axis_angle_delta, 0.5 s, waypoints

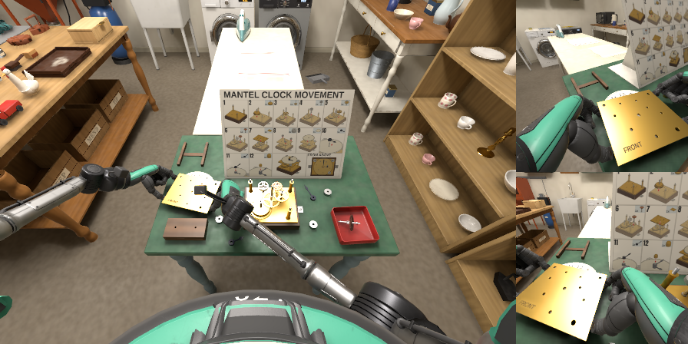R 449 141 878, 15 56 -82, 97 -26 1, 40, tips 13 9 125, 14 85 126, 6 43 74, -10 40 66, -21 39 60. L 485 299 881, -13 -55 -83, -97 24 0, 40, tips 13 -9 125, 14 -85 126, 6 -44 75, -10 -40 66, -22 -39 60. Base. Head 0 52. Camera 77 1 1489, 62 0 -78, 0 -100 0

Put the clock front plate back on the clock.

right position: 0.0 0.4 2.0; rotation: 0.80 -0.22 0.57 0.4; gripper: 1.6; thumb: 0.3 1.6 -0.1; index: 0.2 -1.5 -0.1; middle: 0.0 0.0 -0.3; ring: 0.0 0.0 -0.3; little: 0.1 0.0 -0.3
left position: -0.1 -0.6 1.8; rotation: -0.60 0.02 -0.80 0.6; gripper: 2.3; thumb: 0.3 -1.0 -0.1; index: 0.2 1.0 -0.1; middle: 0.0 0.0 -0.6; ring: 0.0 0.0 -0.6; little: 0.2 0.0 -0.5
base: 0.0 0.0 0.0
head: -0.1 -0.1
